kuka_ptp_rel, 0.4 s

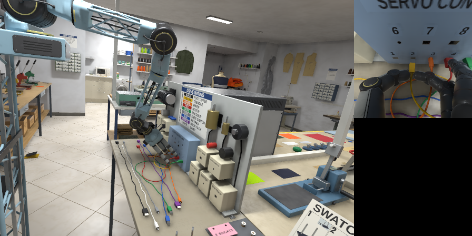R joints 14 90 22 105 7 -58 64, 704 86 66, 70 1 -72, -3 -100 -4, 6, tips 0 -19 160, 30 95 176, 0 11 161, -30 106 172. Torso joints 950. Base. Camera 230 -982 565, 43 87 -24, 90 -41 11

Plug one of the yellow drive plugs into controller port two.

PTP_REL {A1 -0.29, A2 0.06, A3 0.19, A4 -0.93, A5 0.95, A6 0.41, A7 -0.26}
GRIP(0.0)
